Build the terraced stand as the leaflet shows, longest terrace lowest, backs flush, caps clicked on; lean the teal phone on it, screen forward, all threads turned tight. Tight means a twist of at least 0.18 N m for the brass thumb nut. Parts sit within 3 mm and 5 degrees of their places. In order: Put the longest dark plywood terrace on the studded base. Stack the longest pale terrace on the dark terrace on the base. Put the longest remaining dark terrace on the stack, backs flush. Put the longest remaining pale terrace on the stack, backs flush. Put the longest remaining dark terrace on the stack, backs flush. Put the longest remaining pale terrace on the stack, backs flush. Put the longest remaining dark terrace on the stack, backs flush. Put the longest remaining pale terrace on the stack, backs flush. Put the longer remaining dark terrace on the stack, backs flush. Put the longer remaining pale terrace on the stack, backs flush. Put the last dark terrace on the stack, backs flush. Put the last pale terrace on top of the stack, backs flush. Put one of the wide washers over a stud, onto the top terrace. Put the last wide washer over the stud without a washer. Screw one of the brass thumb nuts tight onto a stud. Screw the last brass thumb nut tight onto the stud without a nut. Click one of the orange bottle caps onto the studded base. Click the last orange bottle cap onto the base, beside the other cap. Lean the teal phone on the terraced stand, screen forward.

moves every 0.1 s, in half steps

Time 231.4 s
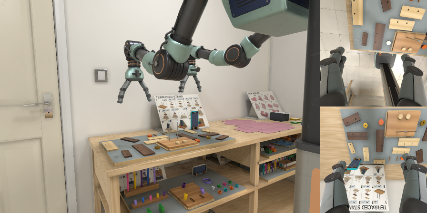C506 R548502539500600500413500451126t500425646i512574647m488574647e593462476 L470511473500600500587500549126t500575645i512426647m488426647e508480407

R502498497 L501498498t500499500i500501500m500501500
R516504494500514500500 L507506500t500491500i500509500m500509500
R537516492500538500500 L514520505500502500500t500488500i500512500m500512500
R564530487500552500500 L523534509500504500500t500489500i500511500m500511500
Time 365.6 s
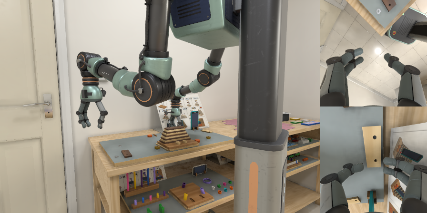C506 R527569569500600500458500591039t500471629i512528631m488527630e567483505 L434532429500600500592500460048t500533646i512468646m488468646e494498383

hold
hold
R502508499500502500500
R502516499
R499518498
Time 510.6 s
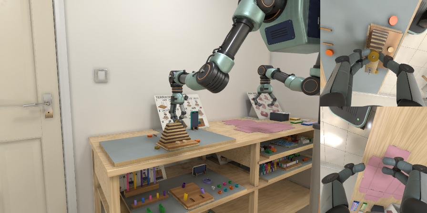C506 R672532555500600500424500566035t500474630i512526631m488525631e696499483 L524542507501600500559499419017t500519645i512485646m488486646e550489432

L503496499502524501500
L503496499500528500500
L503496499500526500500t500479491i500516494m500517493
L503498499500516500500t500476489i500518492m500519492
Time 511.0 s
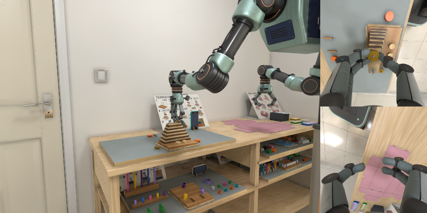C506 R672532555500600500424500566035t500474630i512526631m488525631e696499483 L524542507501600500543500410016t500519645i512484646m488487646e550489432

L504496500500506500500t500473487i500521491m500520491
L504496500t500472486i500522490m500521490
hold
L504496500500502500500
L504496500500512500500
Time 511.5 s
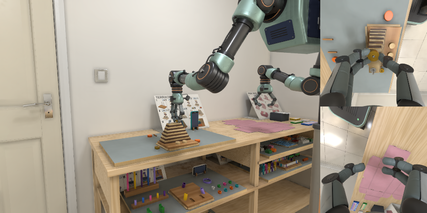C506 R672532555500600500424500566035t500474630i512526631m488525631e696499483 L524542507501600500541500409016t500518645i512484646m488487646e550489432

L504496500500524500500
L504496500500530500500
L504496500500528500500
L504496500500518500500
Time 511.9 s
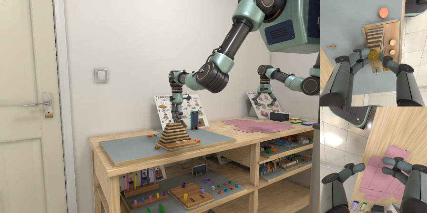C506 R672532555500600500424500566035t500474630i512526631m488525631e696499483 L524542507501600500523500403016t500519645i512484646m488488646e550489432

hold
hold
L504496500500496500500t500479490i500517492m500515493
L504496500500490500500t500493497i500506498m500505498
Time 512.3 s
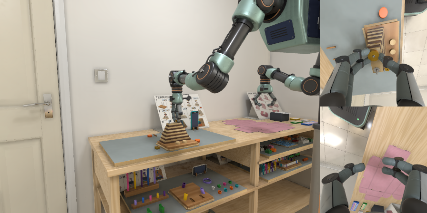C506 R672532555500600500424500566035t500474630i512526631m488525631e696499483 L524542507501600500524500403016t500519645i512484646m488488646e550489432

Lt500501500i500499500m500499500
Lt500502500i500498500m500498500
Lt500502500i500497500m500497500
Lt500503500i500496500m500496500
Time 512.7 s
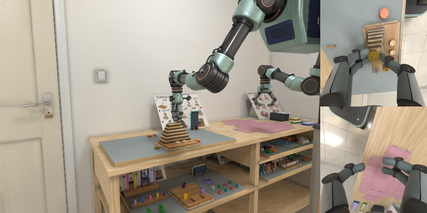C506 R672532555500600500424500566035t500474630i512526631m488525631e696499483 L524542507501600500526500404022t500522645i512481646m488484646e550489432

Lt500504500i500495500m500491500
Lm500491500
L502496496500498500500t500501500m500495500
L495482491500494500500
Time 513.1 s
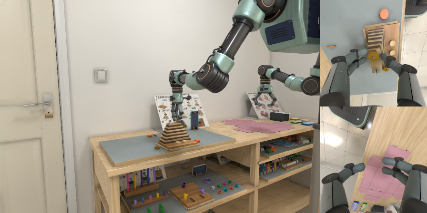C506 R672532555500600500424500566035t500474630i512526631m488525631e696499483 L524542507501600500527500404032t500525645i512477646m488476646e550489432

L486468482500486500500t500501500
L464470463499476502500t500497500i500502500m500503500
L443484442499468502500t500499500i500500501m500501500
L431494432500464500500t500495499i500503499m500503499
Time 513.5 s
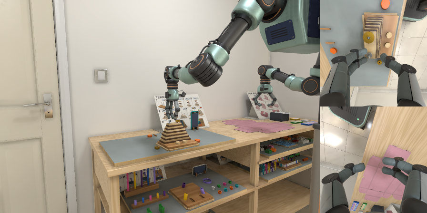C506 R672532555500600500424500566035t500474630i512526631m488525631e696499483 L515537499500600499545500411029t500524645i512477647m488478646e541482425

L430506429500462500500t500500501i500499500m500499500
L433524431502460501500i500499500
L441544439502462501500t500502501
L452564451500464500500t500501500
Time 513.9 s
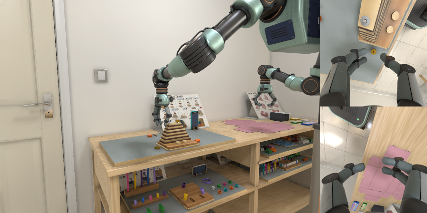C506 R672532554500600500424500566035t500474630i512526631m488525631e696499483 L501545485500600500568500427030t500524646i512477646m488477646e532471413

L465578461500464500500
L477580474499466502500
L483576479499470502500
L491560487501482503500
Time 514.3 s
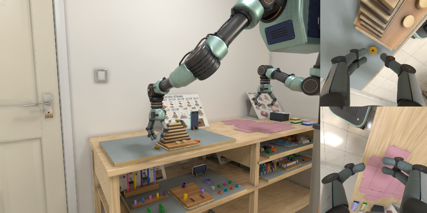C506 R672532555500600500424500566035t500474630i512526631m488525631e696499484 L495562479501600499583499445030t500524646i512477646m488477646e536477416

L498538495
L502518496
L503504499500500500500
hold
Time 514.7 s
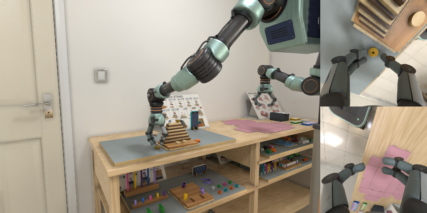C506 R672532555500600500424500566035t500474630i512526631m488525631e696499483 L495566479500600500584500446030t500524646i512477646m488477646e539479418

hold
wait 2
L503502499
L503510499
L503516499
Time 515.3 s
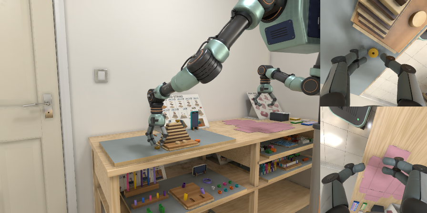C506 R672532555500600500424500566035t500474630i512526631m488525631e696499483 L495567479500600500584500445030t500524646i512477646m488477646e539480419

L503518499
L503516499
L503512499
hold
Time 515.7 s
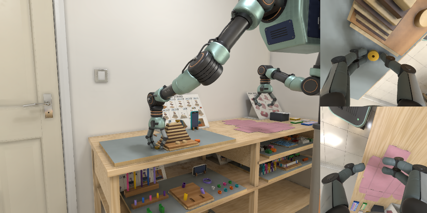C506 R672532555500600500424500566035t500474630i512526631m488525631e696499483 L495571479500600500584500445030t500524646i512477646m488477646e541481421

hold
hold
Lt500494499i500504500m500504500
Lt500494499
Lt500495500i500505500m500504500
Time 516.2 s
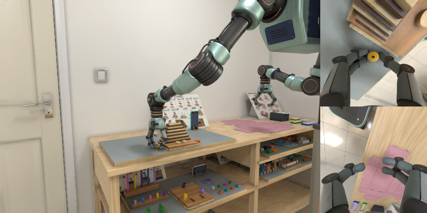C506 R672532555500600500424500566035t500474630i512526631m488525631e696499483 L495571479500600500584500445024t500520645i512480646m488479646e541482421

Lt500496500i500505500m500504500
Lt500501500i500505500m500504500
Lt500498500i500501500m500501500
Lt500493497i500504498m500504498
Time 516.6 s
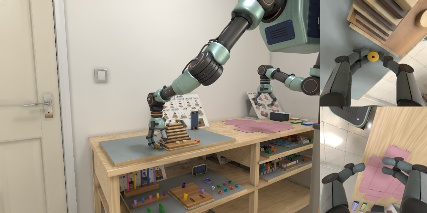C506 R672532555500600500424500566035t500474630i512526631m488525631e696499483 L495571479500600500584500445021t500520646i512482647m488482647e541481421

Lt500487495i500507497m500506497
Lt500486495i500509497m500508497
Li500509497
Lt500489496m500509498
